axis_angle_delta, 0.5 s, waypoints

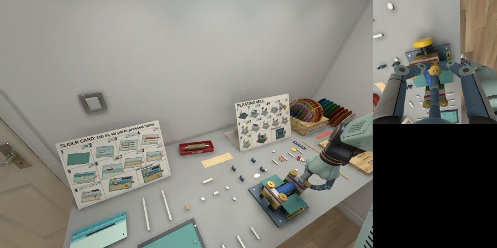R 328 -322 128, 0 0 -100, -91 41 0, 21, tips 0 -18 145, 16 9 146, -17 9 146. Base. Camera 62 202 668, 79 -8 -60, -10 -100 0

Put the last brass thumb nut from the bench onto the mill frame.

position: -0.1 0.0 -0.1; rotation: 0.00 -0.01 1.00 6.3; gripper: 3.0; thumb: 0.0 -0.5 0.0; index: 0.4 0.2 0.0; middle: -0.3 0.2 0.0
base: 0.0 0.0 0.0
